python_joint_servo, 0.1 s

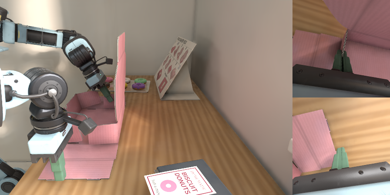R joints 108 55 -91 95 84 -82 40, 527 -331 35, 1 1 -100, 0 -100 -1, 0. L joints 104 31 -90 103 48 -78 77, 581 114 50, 51 0 -86, 0 -100 0, 2. Torso joints 408. Base. Camera 714 -726 368, 2 94 -35, 100 -2 0
right.servo_j([1.880, 0.958, -1.591, 1.657, 1.470, -1.426, 0.705])
right.gripper.move(0.000)
left.servo_j([1.815, 0.542, -1.574, 1.804, 0.838, -1.355, 1.348])
left.gripper.move(0.002)
torso.move(0.408)
base.move(0.000, 0.000, 0.000)

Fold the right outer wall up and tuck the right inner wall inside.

right.servo_j([1.851, 0.942, -1.598, 1.621, 1.454, -1.406, 0.689])
left.servo_j([1.807, 0.534, -1.577, 1.771, 0.868, -1.343, 1.323])
left.gripper.move(0.000)
